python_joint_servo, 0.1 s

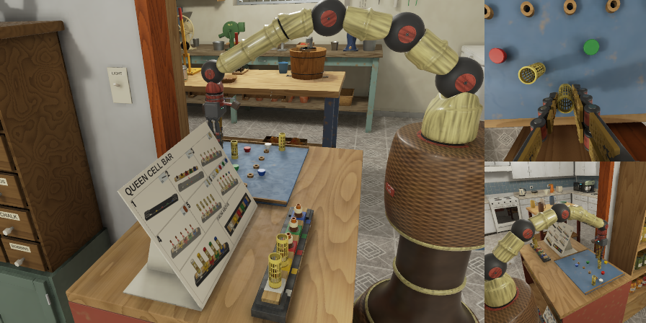R joints 15 52 15 52 0 61 6, 792 -198 75, 0 0 -100, 36 93 0, 24. Torso joints 263. Base. Camera 750 1093 595, -3 -91 -42, -100 5 -4
arm.servo_j([0.256, 0.905, 0.262, 0.909, 0.002, 1.062, 0.109])
arm.gripper.move(0.024)
torso.move(0.263)
base.move(0.000, 0.000, 0.000)

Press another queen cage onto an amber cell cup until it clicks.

arm.servo_j([0.249, 0.861, 0.259, 0.932, 0.002, 1.086, 0.116])
arm.gripper.move(0.015)
